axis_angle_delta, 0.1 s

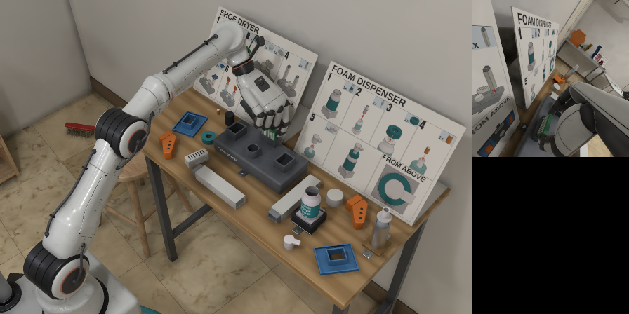R 761 -47 912, -1 0 -100, 0 -100 0, 31, tips 22 31 176, 22 102 178, 9 64 89, -14 61 79, -31 60 72. Base. Camera -96 -792 1966, 48 50 -72, 70 -72 -3

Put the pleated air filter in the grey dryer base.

position: 0.0 0.0 -0.6; gripper: 1.6; thumb: 0.2 2.3 -0.5; index: 0.2 -2.2 -0.5; middle: 0.0 0.0 0.0; ring: 0.0 0.0 0.0; little: 0.1 -0.1 0.1
base: 0.0 0.0 0.0
